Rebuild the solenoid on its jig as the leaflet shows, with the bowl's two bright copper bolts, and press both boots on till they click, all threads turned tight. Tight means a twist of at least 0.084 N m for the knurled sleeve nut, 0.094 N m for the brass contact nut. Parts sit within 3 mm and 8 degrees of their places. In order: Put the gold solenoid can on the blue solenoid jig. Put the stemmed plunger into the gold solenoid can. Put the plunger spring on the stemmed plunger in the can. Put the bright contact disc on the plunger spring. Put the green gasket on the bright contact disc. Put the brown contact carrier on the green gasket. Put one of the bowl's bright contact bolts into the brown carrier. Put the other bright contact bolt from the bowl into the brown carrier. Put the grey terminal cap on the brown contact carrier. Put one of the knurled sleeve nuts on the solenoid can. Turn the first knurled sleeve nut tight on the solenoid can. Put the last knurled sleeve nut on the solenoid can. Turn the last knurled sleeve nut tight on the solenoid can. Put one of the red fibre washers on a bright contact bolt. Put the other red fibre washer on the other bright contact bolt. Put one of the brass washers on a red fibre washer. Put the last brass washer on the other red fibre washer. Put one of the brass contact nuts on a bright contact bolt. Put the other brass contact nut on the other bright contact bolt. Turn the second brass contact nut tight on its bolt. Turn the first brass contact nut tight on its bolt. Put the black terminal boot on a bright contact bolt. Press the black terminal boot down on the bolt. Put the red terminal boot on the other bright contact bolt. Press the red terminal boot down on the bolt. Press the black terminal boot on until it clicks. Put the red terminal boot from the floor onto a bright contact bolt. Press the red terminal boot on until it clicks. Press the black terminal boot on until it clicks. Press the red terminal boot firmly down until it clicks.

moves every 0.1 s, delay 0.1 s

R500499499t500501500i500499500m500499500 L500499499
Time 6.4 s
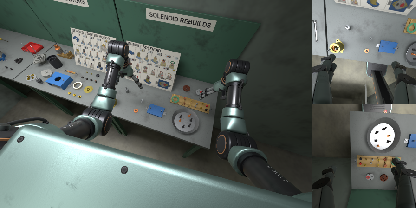C560 R582650347500600500403500525126t500425646i512574647m488574647e564606271 L458643370500600500597500475126t500575645i512426647m488426647e441610295

R500497499t500509500i500491500m500491500 L494504495501499500500
R500494499t500512500i500488500m500488500 L485511490501498501500
R499493498t500511500i500489500m500489500 L476517484502497501500
R499493498t500508499i500490499m500490499 L470521479502496501500
R499495498t500506500i500489500m500489500 L467523473502496501500
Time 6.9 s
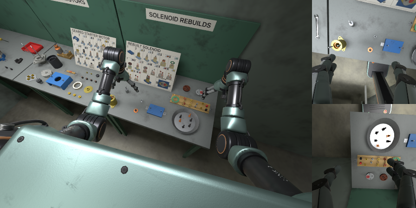C560 R582648347500600500403500525106t500438646i512561647m488561647e564606271 L450649365499600502598502479126t500575645i512426647m488426647e435613290

Rt500506500i500489500m500489500 L466522469503496501500
Rt500506500i500495500m500495500 L466520465503497502500
Rt500507500i500496500m500496500 L468518460502498502500
Rt500508500i500497500m500497500 L473515458501500501500
Rt500502500i500495500m500495500 L478511456
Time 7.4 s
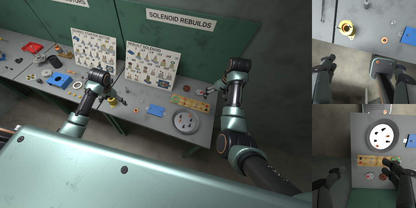C560 R582647347500600499403500525086t500447646i512550647m488550647e564606271 L432661347496600506599505484126t500575645i512426647m488426647e413615270

Rt500516500i500483499m500483499 L483508454499502500500
Rt500502500i500499500m500499500 L489505454498503499500
Rt500512499i500492500m500492500 L494502458498504498500
Rt500495499i500507500m500507500 L498501461497504498500
L501500466496503498500
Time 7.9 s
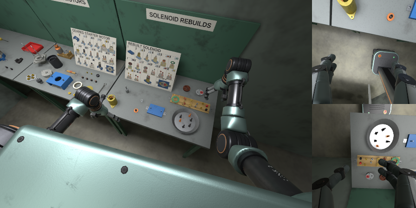C560 R582647348500600500403500525065t500459646i512540647m488540647e565605272 L426665322498600504598503478126t500575645i512426647m488426647e388603250

L502499470496503498500
Rt500497500 L502498480
hold
Ri500501500m500501500 L501499497
hold
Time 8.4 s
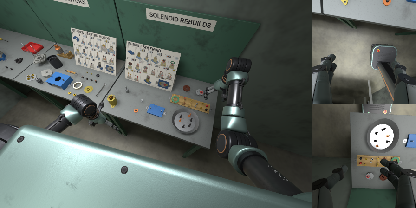C560 R582647348500600500403500525077t500452645i512547647m488547647e565605272 L426665313500600500597500475126t500575645i512426647m488426647e383598246

hold
hold
hold
R501498497 L500498498
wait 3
B500500502
B501500509
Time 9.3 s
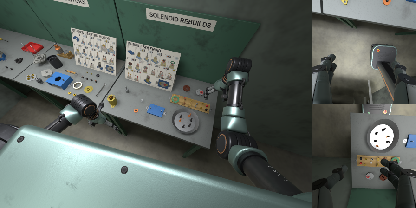C560 R582647347500600500403500525077t500452645i512547647m488547647e565606272 L426664312500600500597500475126t500575645i512426647m488426647e383597246

B503501518
B504502527
B505502535
B507502544
L500499499 B508502551
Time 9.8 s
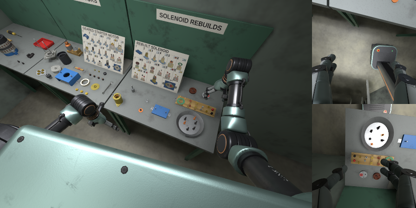C560 R582647347500600500403500525077t500452645i512547647m488547647e564606272 L426664313500600500597500475126t500575645i512426647m488426647e383598246

B508503557
B509503563
B510504569
B511504572
B511504578
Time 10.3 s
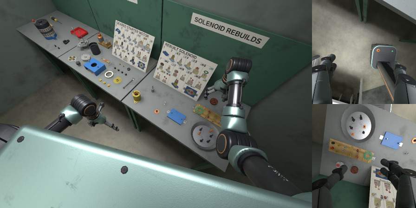C560 R582647347500600499403500525077t500452645i512547647m488547647e563606274 L426664313500600500597500475126t500575645i512426647m488426647e382597243

B511504579
B511505580
B512505582
B512504578
B512504579
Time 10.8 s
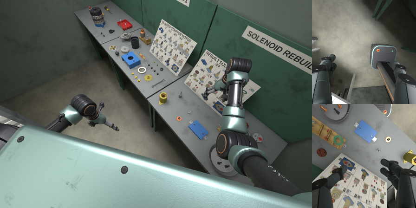C560 R582647347500600499403500525078t500452645i512547647m488547647e563606274 L426664312500600500597500475126t500575645i512426647m488426647e382597243

B511504576
L501499498500500500500 B510504574
L500499498 B510503568
B509503561
B508503555
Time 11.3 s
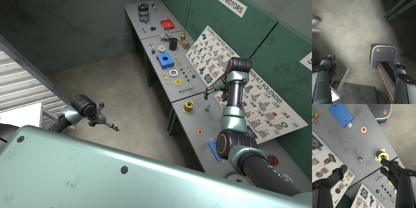C560 R582647347500600499403500525078t500452645i512547647m488547647e564606273 L426664312500600500597500475126t500575645i512426647m488426647e382597244

B507503550
B506502542
B505501535
B504501526
B503501517
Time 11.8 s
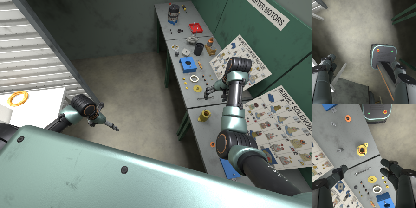C560 R582647347500600499403500525078t500452645i512547647m488547647e564606272 L426665312500600500597500475126t500575645i512426647m488426647e383597245

B501501508
hold
hold
hold
hold
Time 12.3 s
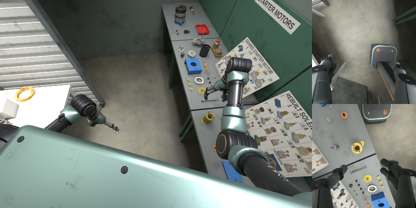C560 R582647347500600500403500525078t500452645i512547647m488547647e565606272 L426664312500600500597500475126t500575645i512426647m488426647e383597246

hold
hold
R502506497500505500500
R504514495500512500500
R508527492500522500500
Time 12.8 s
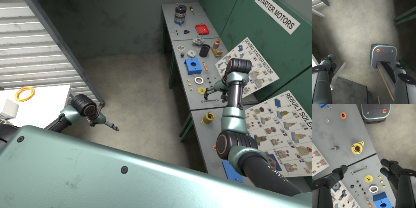C560 R583650346500600499406500533078t500452645i512547647m488547647e565606270 L426664312500600500597500475126t500575645i512426647m488426647e383597246

R511538490501531500500
R512545488501536500500
R512545488500537500500
R511536491500530500500
R507528493501523500500
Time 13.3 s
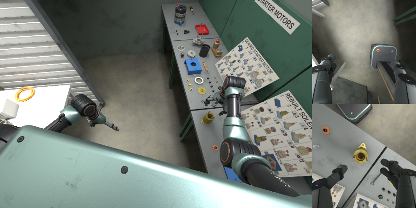C560 R589673342500600499442501582078t500452645i512547647m488547647e569610265 L426664312500600500597500475126t500575645i512426647m488426647e383597246

R504518495501513500500
R502510497501505500500
R501504499
hold
hold
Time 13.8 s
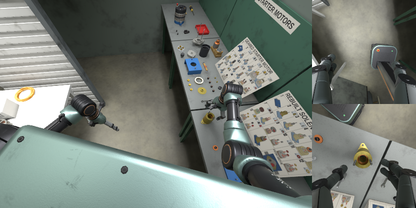C560 R590679341500600500453500588078t500452645i512547647m488547647e569610264 L426664312500600500597500475126t500575645i512426647m488426647e383597246

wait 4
R500505496
R500513495499500500500
R501520495
R501523498
R500524499
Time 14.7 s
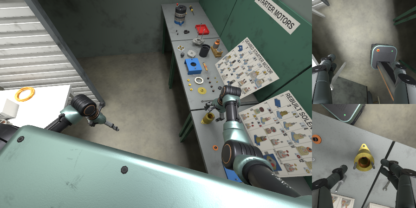C560 R590684339500600499453501588078t500452645i512547647m488547647e570610264 L426664312500600500597500475126t500575645i512426647m488426647e383597246

R500519499
R500513499
R501507499
R500503498
hold
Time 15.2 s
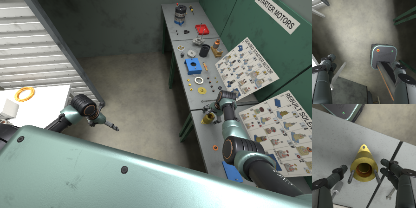C560 R590694339500600499453501588078t500452645i512547647m488547647e570608267 L426664312500600500597500475126t500575645i512426647m488426647e383597246

hold
hold
Rt500505500i500495500m500495500
hold
Ri500495500m500495500
Rt500505500i500495500m500495500
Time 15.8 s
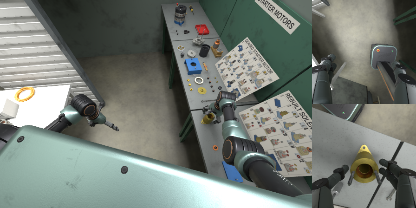C560 R590694339500600499453501588069t500456645i512542647m488542647e570608267 L426664312500600500597500475126t500575645i512426647m488426647e383597246

Rt500505500i500495500m500495500
Rt500505500i500495500m500495500
Rt500505500i500495500m500495500
Rt500505500i500495500m500495500
Rt500505500i500495500m500495500
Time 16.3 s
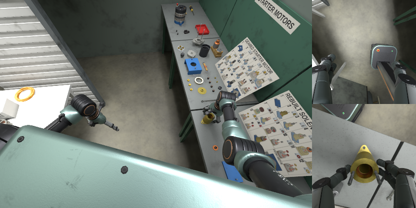C560 R590694339500600499453501588055t500463645i512535647m488536647e570608267 L426664312500600500597500475126t500575645i512426647m488426647e383597246

Rt500499500i500495500m500499500
Rt500505499m500496499
Rt500516497i500489498m500488498
Rt500527493i500482496m500481496
R501499499t500528491i500479494m500479495
Rt500529491i500478494m500477495
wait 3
R501496493500496500500
R501492485500491500500
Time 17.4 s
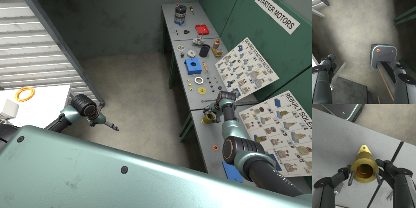C560 R590694339500600500453500588051t500466645i512534647m488534647e570609266 L426664312500600500597500475126t500575645i512426647m488426647e383597246

R502485474500486500500
R501477466501481500500
R501476462501479500500
R501474466501481500500
R501478477500486500500
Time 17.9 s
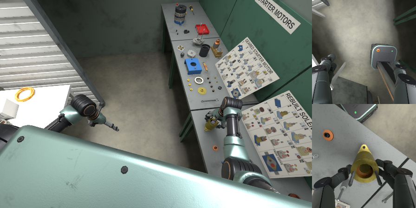C560 R590688324500600500430500571051t500466645i512533647m488534647e568618248 L426664312500600500597500475126t500575645i512426647m488426647e382597246

R500486486500491500500
R501493494500496500500
hold
hold
hold
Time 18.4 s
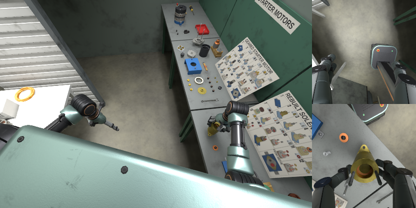C560 R590683317500600500420500560051t500466645i512533647m488534647e569620240 L426664312500600500597500475126t500575645i512426647m488426647e382597246

hold
B502496492
B504489475
B507481459
R505499499 B509478452
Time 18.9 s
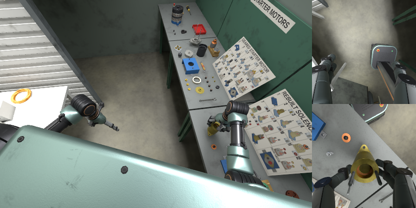C560 R591682318500600500420501560051t500466645i512533647m488534647e573620240 L427665313500600500597500475126t500575645i512426647m488426647e387598248

B509479455
R502498498 B506486468
hold
hold
R490491499
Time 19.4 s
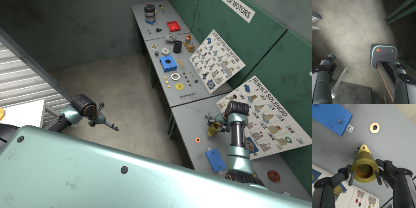C560 R589684317499600500420500560051t500466645i512533647m488534647e566620240 L425664312499600500597501475126t500575645i512426647m488426647e378597245

hold
hold
hold
hold
hold
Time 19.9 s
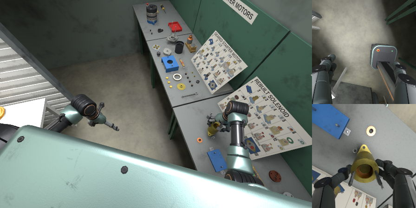C560 R590683317500600500420500560051t500466645i512533647m488534647e569620241 L426664312500600500597500475126t500575645i512426647m488426647e382598246

hold
hold
R499495492500496500500
R501496484500491500500
R502496471501484500500
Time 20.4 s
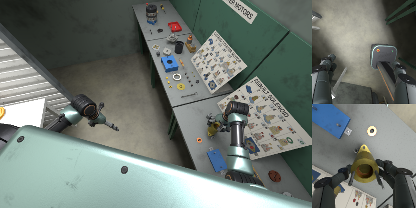C560 R591682315500600499418500557051t500466645i512533647m488534647e570621237 L426664312500600500597500475126t500575645i512426647m488426647e383597246

R502495458501476500500
R501494447501470499500
R500494443501468499500
R500493445501468500500
R501494448500469500500
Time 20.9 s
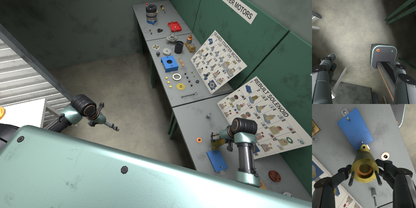C560 R591682294501600501401500516051t500466645i512533647m488534647e572622215 L426664312500600500597500475126t500575645i512426647m488426647e382597246

R501495458500474499500
R501496467500480499500
R500499480500488500500
R499502491500495500500
R499501498
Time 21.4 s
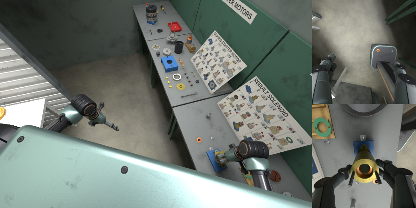C559 R591682273501600502404501472051t500466645i512533647m488534647e580615194 L426664313500600500597500475126t500575645i512426647m488426647e383598247

hold
hold
hold
hold
hold
hold
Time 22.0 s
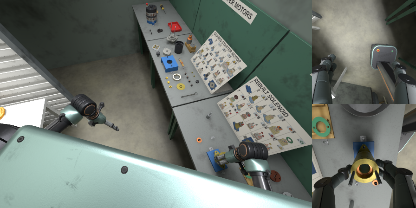C560 R591683273501600502404501472051t500466645i512533647m488534647e580615194 L426664313500600500597500475126t500575645i512426647m488426647e383598246

hold
hold
R499497500
hold
R499496499
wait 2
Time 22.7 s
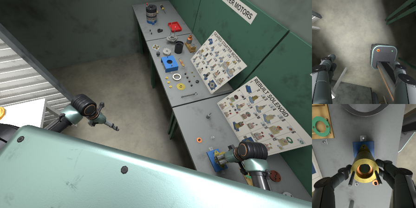C560 R591683273501600502404501472051t500466645i512533647m488534647e579615194 L426664313500600500597500475126t500575645i512426647m488426647e383598246

R501500500501501501500
R501504500
R501504500501501501500
R500503500501500501500
R500502499
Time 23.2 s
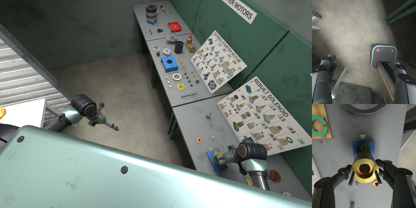C560 R592686274499600503404500473051t500466645i512533647m488534647e580615194 L426664313500600500597500475126t500575645i512426647m488426647e383598246

R499502499
R499504499
R499507499m500476493
R499506499
R499502499
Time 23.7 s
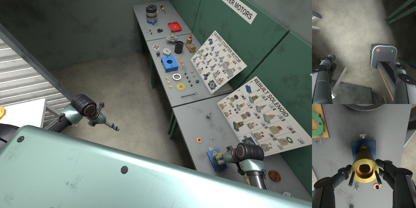C560 R592690274499600503404500473051t500466645i512533647m488534647e578616195 L426664313500600500597500475126t500575645i512426647m488426647e383598247

R499499499
hold
hold
R499500499t500514497i500489498m500488498
Rt500501500i500500501m500500501
R499499499t500499500i500502500m500502500
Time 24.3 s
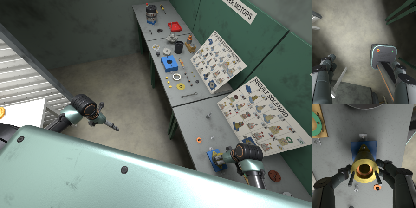C559 R592691274499600503404500473053t500464645i512534647m488534647e578616196 L426664313500600500597500475126t500575645i512426647m488426647e383598247

Rt500498500i500503500m500503500
Rt500497500i500504500m500504500
Rt500493500i500507500m500507500
Rt500489500i500510500m500509500
Rt500492500
Rt500496500
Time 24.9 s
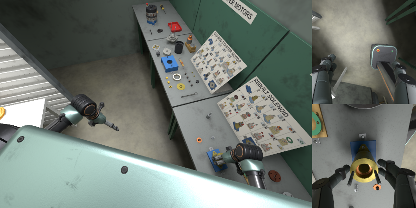C559 R592691274499600503404500473071t500455646i512543647m488543647e578616195 L426664313500600500597500475126t500575645i512426647m488426647e383598247

hold
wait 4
R501499499
hold
hold
hold
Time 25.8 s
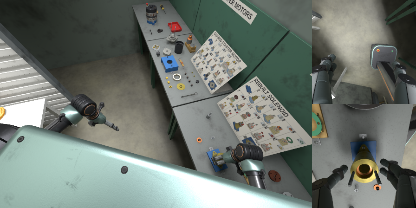C559 R592691274499600503404500473076t500453646i512546647m488545647e578616195 L426664313500600500597500475126t500575645i512426647m488426647e383598247

R500493499t500509500i500492500m500493500
R500486501500501500500t500512500i500488500m500489500
R498481509500505501500t500512500i500488500m500489500
R495480521500509501500t500512500i500488500m500488500
R491485538500516501500t500512500i500488500m500488500
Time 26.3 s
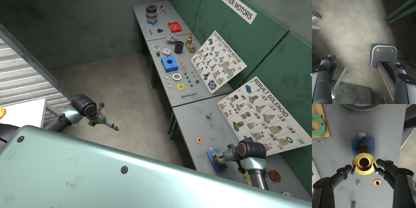C559 R591684278499600503402499480051t500466646i512533647m488534647e578617199 L426664313500600500597500475126t500575645i512426647m488426647e383598247

R488494550499522502500t500512500i500488500m500487500
R487497556499524503500t500512500i500487500m500487500
R489498556499524503500t500504499i500496499m500496499
R494498556499525502500t500513496i500490497m500489497
R500498556499525502500t500503499i500497499m500496499
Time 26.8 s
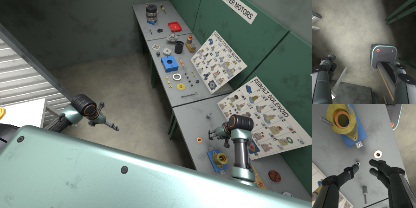C560 R585682308495600502403495525021t500481645i512519646m488519646e568622229 L426664313500600500597500475126t500575645i512426647m488426647e383598246

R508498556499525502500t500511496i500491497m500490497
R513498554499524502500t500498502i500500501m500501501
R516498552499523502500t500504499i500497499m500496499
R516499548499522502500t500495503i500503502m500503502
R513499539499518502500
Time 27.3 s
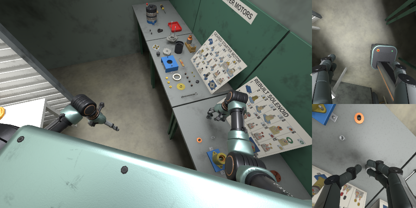C560 R591681335493600502421493561010t500487644i512514645m488513645e572615255 L426664313500600500597500475126t500575645i512426647m488426647e383598246

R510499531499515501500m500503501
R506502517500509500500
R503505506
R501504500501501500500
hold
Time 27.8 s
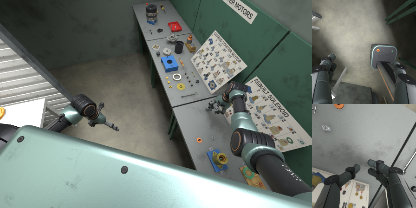C560 R594683347492600502434493575016t500483646i512516646m488516646e576602272 L426664312500600500597500475126t500575645i512426647m488426647e383597246

hold
hold
R503498497
R507497495
R511495493
R513494492
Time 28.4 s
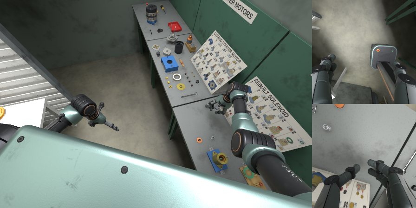C560 R596682346492600503434492575016t500483646i512516646m488516646e578603271 L426664312500600500597500475126t500575645i512426647m488426647e383597246

R511495493
R507496496
hold
hold
hold
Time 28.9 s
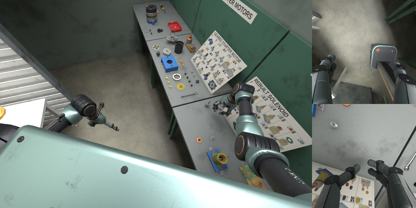C560 R600681344492600503435492575016t500483646i512516646m488516646e579604269 L426664312500600500597500475126t500575645i512426647m488426647e383597246

hold
B501499501
B506498511
B515495528
B524492544
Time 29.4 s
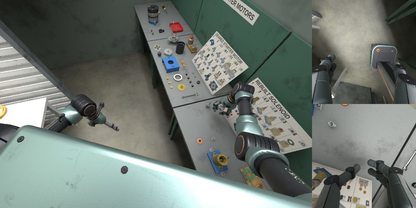C559 R600681345492600503434492575016t500483646i512516646m488516646e580604269 L426664313500600500597500475126t500575645i512426647m488426647e383598248

B528491550
B525492544
B517494530
R499497496500500500500
hold
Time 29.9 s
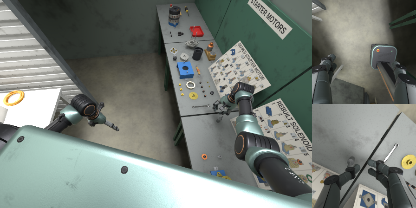C560 R600682343491600502434493575016t500483646i512516646m488516646e578603266 L426665311500600500597500475126t500575645i512426647m488426647e381597243

hold
hold
hold
hold
hold
